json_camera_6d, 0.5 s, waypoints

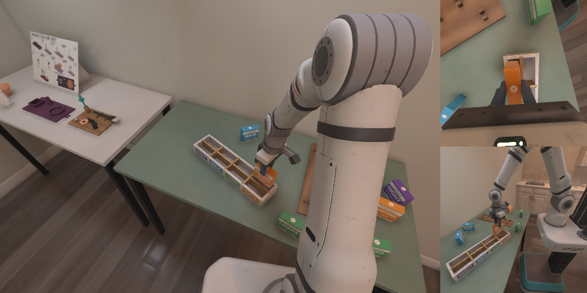R 172 85 791, 0 67 74, -72 52 -46, 29. Base. Camera 1588, 0 -67 -74
{"arm": {"position": [0.172, 0.085, 0.791], "rotation": [0.693, 0.536, -0.482, -0.721, 0.517, -0.462], "gripper": 0.029}, "base": [0.000, 0.000, 0.000]}

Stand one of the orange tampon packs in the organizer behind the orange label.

{"arm": {"position": [0.171, 0.099, 0.803], "rotation": [0.693, 0.536, -0.482, -0.721, 0.508, -0.471], "gripper": 0.028}, "base": [0.000, 0.000, -0.001]}
